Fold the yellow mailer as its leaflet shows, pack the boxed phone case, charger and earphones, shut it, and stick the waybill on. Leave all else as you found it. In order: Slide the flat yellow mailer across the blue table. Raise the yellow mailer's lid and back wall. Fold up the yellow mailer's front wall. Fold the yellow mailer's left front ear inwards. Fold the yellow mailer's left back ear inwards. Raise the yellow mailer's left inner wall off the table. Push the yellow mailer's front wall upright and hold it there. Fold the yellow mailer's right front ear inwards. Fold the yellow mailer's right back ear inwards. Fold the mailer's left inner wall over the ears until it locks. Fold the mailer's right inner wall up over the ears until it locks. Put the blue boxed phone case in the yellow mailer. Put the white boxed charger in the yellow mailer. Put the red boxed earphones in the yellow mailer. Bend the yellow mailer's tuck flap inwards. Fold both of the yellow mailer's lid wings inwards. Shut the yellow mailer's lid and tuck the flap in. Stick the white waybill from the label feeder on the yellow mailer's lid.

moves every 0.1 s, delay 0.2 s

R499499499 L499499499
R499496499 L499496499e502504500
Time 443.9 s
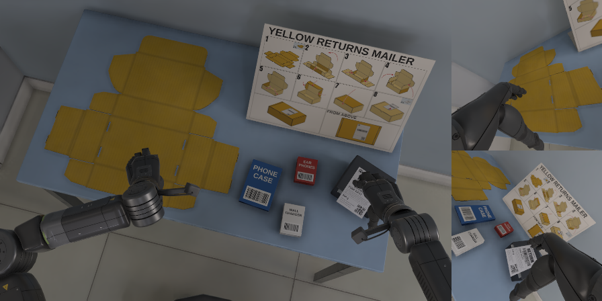C571 R591792312500600500481500598096t515488623i521606624m504606625r487607622l472604602e610718216 L464793327500600500519500402096t515512623i521394624m504394625r487393622l472396602e394757278

R499488498501500500500e508504495 L499488498501500500500e505507499
R499479498e512503493 L500479498e508505496
R500474498e512498495 L500473498e511501495
R500472498e510492498 L500472498e511497495
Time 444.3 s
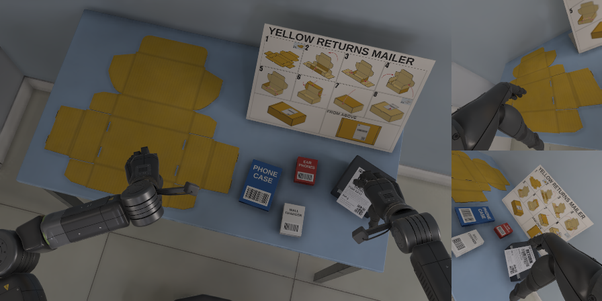C571 R591788312500600501481499598096t515488623i521606624m504606625r487607622l472604602e611718215 L464789327500600501519500402096t515512623i521394624m504394625r487393622l472396602e395759277

R499475500e508489500 L499476499e510494494
R499477500e507487501 L499478500e510493494
R498479500e506487501 L498480500e510493494
R499479500e505487501 L499481500e511495494
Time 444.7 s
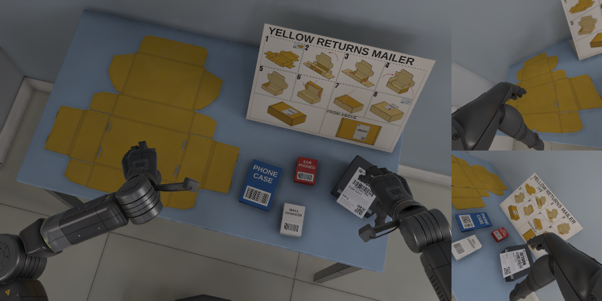C571 R591777311500600501481499598096t515488623i521606624m504606625r487607622l472604602e616715213 L465778326500600501519501402096t515512623i521394624m504394625r487393622l472396602e399758275

R499483500e505487503 L499484500e512499494
R499490500499500500500e504490503 Le512505494
L499498500499500500500e509508497
R499500500 Le505506500
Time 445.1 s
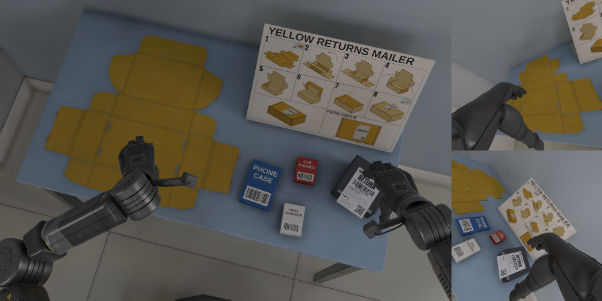C571 R591770311500600501481499598096t515488623i521606624m504606625r487607622l472604602e618709214 L464770326500600501519501402096t515512623i521394624m504394625r487393622l472396602e403756272

hold
L499498500
hold
B501503498
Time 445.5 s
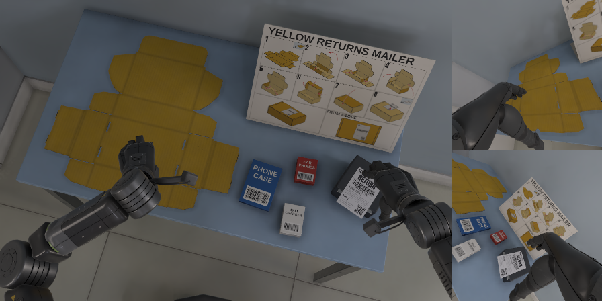C571 R591770312500600500481500598096t515488623i521606624m504606625r487607622l472604602e618709214 L464771327500600499519499402096t515512623i521394624m504394625r487393622l472396602e405758271

B503510491
B505521482
B508533473
B512543465
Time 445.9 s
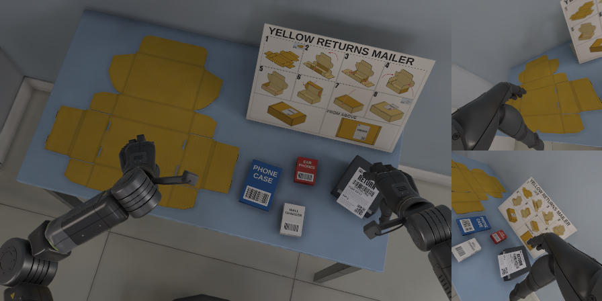C571 R591770310499600500483500598096t515488623i521606624m504606625r487607622l472604602e617709213 L465771327500600500518500402096t515512623i521394624m504394625r487393622l472396602e404758272

B515550458
B516556453
B518560450
B519562447
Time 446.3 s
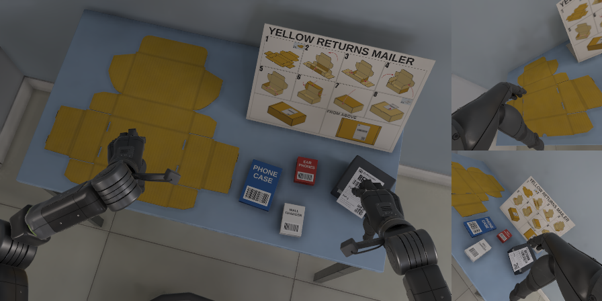C571 R581770299500600500494500600096t515488623i521606624m504606625r487607622l472604602e599708201 L457771331500600500506500400096t515512623i521394624m504394625r487393622l472396602e393758282

B518561448
B517559450
B516555453
B514548459
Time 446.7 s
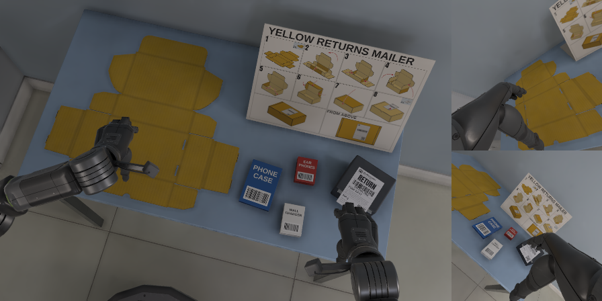C571 R567770287500600500510500600096t515488623i521606624m504606625r487607622l472604602e570708187 L451771338500600500491500400096t515512623i521394624m504394625r487393622l472396602e380758299

B511540467
B509530475
B506520483
B502509492
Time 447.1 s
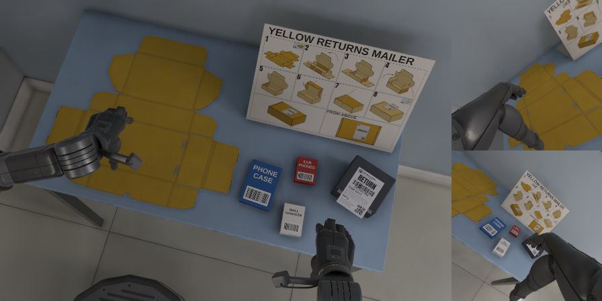C571 R556770280500600500521500598096t515488623i521606624m504606625r487607622l472604602e545709179 L446771344500600499479499402096t515512623i521394624m504394625r487393622l472396602e371758315

hold
hold
hold
hold
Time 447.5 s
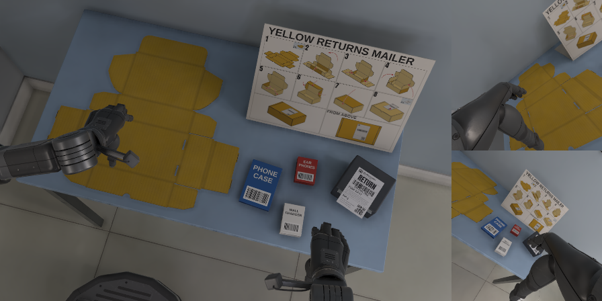C571 R554770278500600500524500597096t515488623i521606624m504606625r487607622l472604602e539709178 L445771345500600499477499403096t515512623i521394624m504394625r487393622l472396602e369758319

hold
hold
hold
L500499499
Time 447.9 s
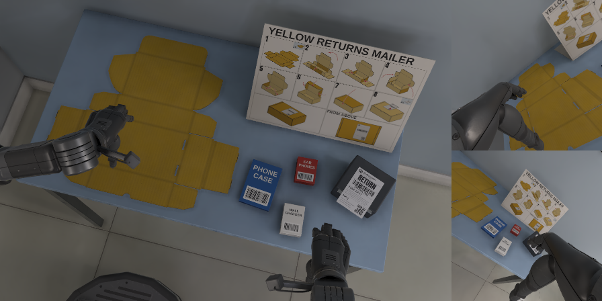C571 R554770278500600500523500597096t515488623i521606624m504606625r487607622l472604602e539709178 L446771345500600500477500403096t515512623i521394624m504394625r487393622l472396602e369758319

hold
hold
R486505516 L480508509
R473511532499499500500 L461518518499501500500
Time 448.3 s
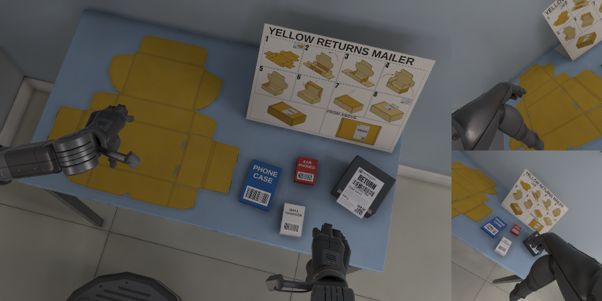C571 R555770278500600500523500597096t515488623i521606624m504606625r487607622l472604602e539709178 L446771344500600500477500403096t515512623i521394624m504394625r487393622l472396602e369758319

R467515539498499500500 L452524524498501500500
R468515539 L453524524498501500500
R469516538499499500500 L456524523498501500500
R470517537 L459525522498501500500
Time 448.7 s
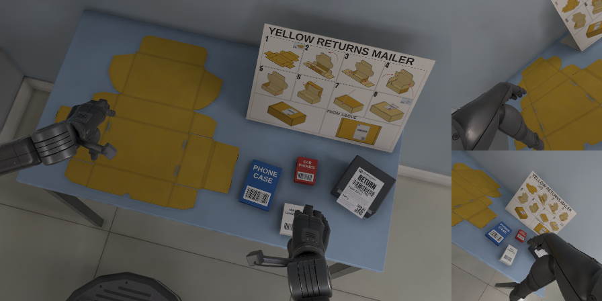C571 R544775291500600498523502597096t515488623i521606624m504606625r487607622l472604602e545716188 L431778352500600498476498403096t515512623i521394624m504394625r487393622l472396602e356763317

R471517537499500500500e502577553 L460528522499501501500e465507488
R470517537499499500500 L460531523499501501500
R468517538 L462534523499501500500
R468519537499499500500 L466536524499501500500
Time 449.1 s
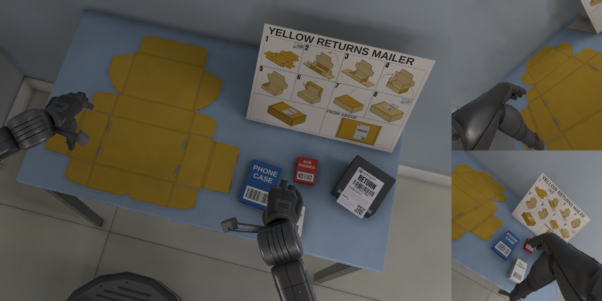C571 R533783307499600497522503597096t515488623i521606624m504606625r487607622l472604602e551747208 L414790362498600496474495404096t515512623i521394624m504394625r487393622l472396602e340767313

R470520537 L472539523499501500500
R472521536499499500500 L479542523499501500500
R473523535499499500500 L489546521499501500500
R473524534 L497545518499501500500
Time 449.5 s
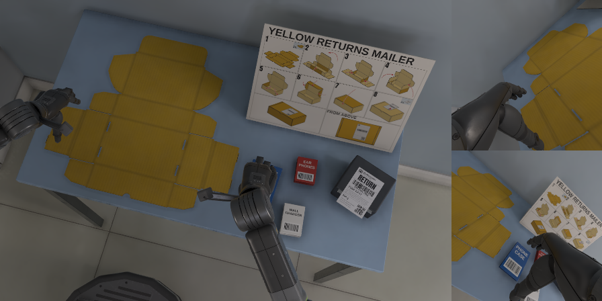C571 R520792323499600495521505598096t515488623i521606624m504606625r487607622l472604602e545764230 L400807372498600493472493404096t515512623i521394624m504394625r487393622l472396602e331771307

R474526534500499500500 L501529510
R476527534499499500500
R478529532
R480532530 L500498499
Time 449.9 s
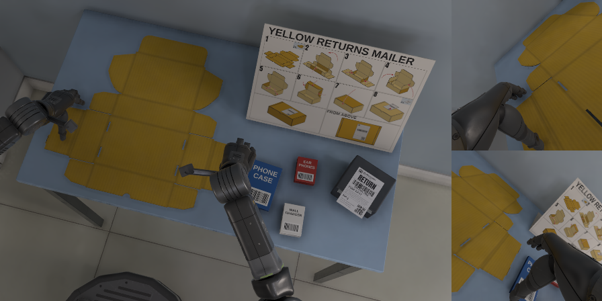C571 R509803338498600493520507598096t515488623i521606624m504606625r487607622l472604602e536773246 L399822379498600491471491405096t515512623i521394624m504394625r487393622l472396602e334776306

R483537528500499500500
R488537524
R494525513500500500500
R499509503
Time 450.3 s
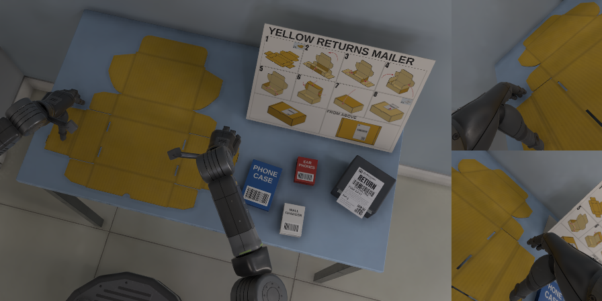C571 R501818351498600491519509598096t515488623i521606624m504606625r487607622l472604602e525778257 L399822379498600492471492405096t515512623i521394624m504394625r487393622l472396602e334776306

hold
hold
hold
R500499500
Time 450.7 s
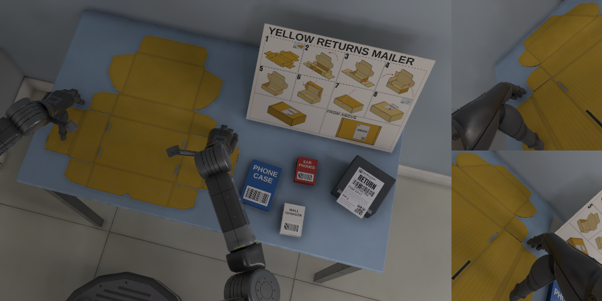C571 R500822354499600491519509598096t515488623i521606624m504606625r487607622l472604602e521780259 L399822379498600492471492405096t515512623i521394624m504394625r487393622l472396602e334776306

hold
L500498499
hold
hold
hold
